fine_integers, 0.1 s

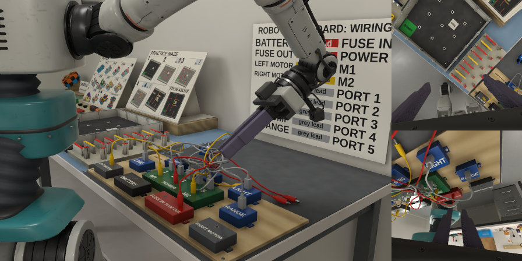R -11 -478 144, -25 72 -64, -97 -19 17, 21. L 439 -43 330, 0 0 -100, 0 -100 0, 128. Base. Camera -709 -447 364, 97 4 -25, 4 -100 0
-1146,-47801,14366,-18912,16763,10300,2140,43883,-4260,33024,31413,30,19,12800,0,0,0

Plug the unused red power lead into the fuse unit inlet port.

931,-50591,14145,-20157,18074,10732,2140,43889,-4273,33014,31409,29,7,12800,-1,-1,0
